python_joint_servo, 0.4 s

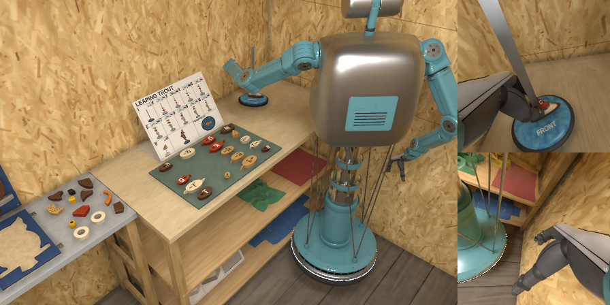R joints -31 28 -18 79 43 -19 -23, 100 -281 638, -28 3 -96, 91 34 -25, 96, tips 15 -12 123, 21 106 124, 4 106 125. L joints 32 46 -12 54 86 -66 -32, 506 443 936, -10 -41 -91, -98 21 1, 7, tips 15 -31 125, 15 -62 126, 7 -44 68. Torso joints 422. Base. Camera -1413 445 1950, 79 7 -61, 5 -100 -5
right.servo_j([-0.534, 0.482, -0.308, 1.383, 0.752, -0.329, -0.408])
right.gripper.move(0.096)
right.move_thumb(0.015, -0.012, 0.123)
right.move_index(0.021, 0.106, 0.124)
right.move_middle(0.004, 0.106, 0.125)
left.servo_j([0.566, 0.798, -0.205, 0.935, 1.493, -1.159, -0.555])
left.gripper.move(0.007)
left.move_thumb(0.015, -0.031, 0.125)
left.move_index(0.015, -0.062, 0.126)
left.move_middle(0.007, -0.044, 0.068)
torso.move(0.422)
base.move(0.000, 0.000, 0.000)

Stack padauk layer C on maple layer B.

right.servo_j([-0.534, 0.481, -0.307, 1.383, 0.751, -0.330, -0.408])
left.servo_j([0.573, 0.780, -0.207, 0.895, 1.488, -1.145, -0.588])
left.gripper.move(0.000)
left.move_thumb(0.015, -0.033, 0.125)
left.move_index(0.016, -0.060, 0.125)
left.move_middle(0.006, -0.044, 0.068)
